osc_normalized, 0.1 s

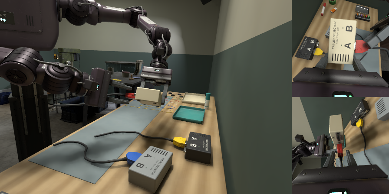R 451 296 166, 2 95 -30, 23 -30 -93, 36. L 470 387 145, 41 -46 -79, -70 -72 5, 70. Camera 938 61 299, -82 52 -25, 53 85 5

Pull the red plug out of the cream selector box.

[0.000, 0.024, -0.009, 0.000, 0.000, 0.000, 0.40, 0.000, 0.000, 0.000, 0.000, 0.000, 0.000, -0.09]
